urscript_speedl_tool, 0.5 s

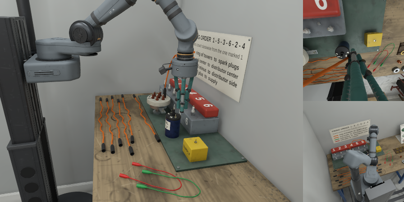R 139 341 806, 3 100 1, 78 -2 -62, 20. Base. Camera 515, 1 37 93, 100 -3 0

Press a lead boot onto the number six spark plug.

speedl(in_tool([0.111, -0.004, -0.040, 0.40, 0.57, 0.02]), a=5)
rq_move(235)
set_base([0.000, 0.000, 0.000])
